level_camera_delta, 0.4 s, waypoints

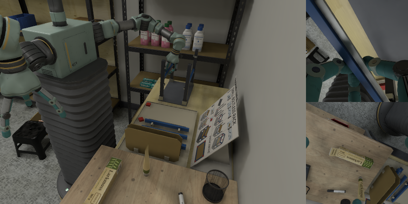R -344 363 445, 0 100 0, 39 0 92, 142, tips 0 -82 147, 71 41 147, -71 41 147. L 125 616 1304, -27 96 8, 91 28 -31, 8, tips 0 16 144, 6 -9 141, -6 -9 141. Base. Camera 781, 2 57 82, 100 -3 0

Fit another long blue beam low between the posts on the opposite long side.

R500500500500500500500t500500500m500500500 L500509502500500500492t500483491i488512489m513512489 B500500500
